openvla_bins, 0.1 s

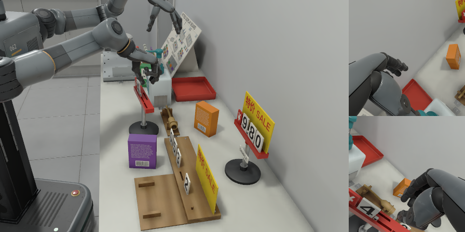R -97 -129 1048, 5 82 57, 93 -25 27, 17, tips 17 30 124, 25 64 125, 6 64 125, -13 42 61. L -42 -349 1185, -4 85 53, -100 -6 2, 96, tips 17 13 122, 29 -106 123, 6 -107 125, -18 -107 121. Camera 1483, 4 -85 -53

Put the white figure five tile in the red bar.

140 147 121 126 131 134 49 128 128 128 128 128 128 128 128 128 128 128 129 128 128 128 128 128 128 255 128 128 128 128 128 128 128 128 128 128 128 128
